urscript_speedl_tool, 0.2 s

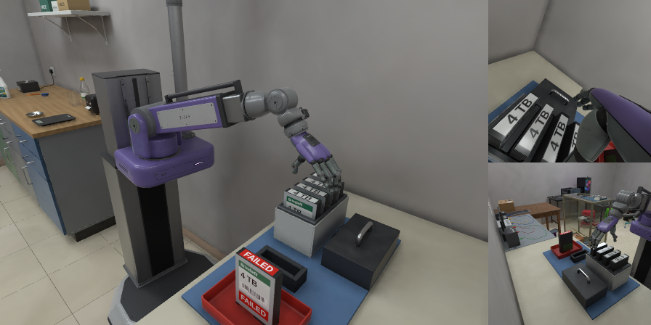R 196 379 705, 3 100 3, 71 0 -71, 93, tips 14 -18 117, 22 115 112, 4 114 118, -13 114 115, -29 109 93. Camera 1431, 0 42 91, 100 -1 0

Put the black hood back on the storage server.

speedl(in_tool([0.005, 0.090, -0.028, -0.14, 0.12, 0.60]), a=5)
rq_move(0)
set_thumb([0.005, 0.002, 0.007])
set_index([0.000, -0.003, 0.005])
set_middle([0.000, 0.000, 0.000])
set_ring([0.000, 0.000, 0.000])
set_little([0.000, 0.000, 0.000])
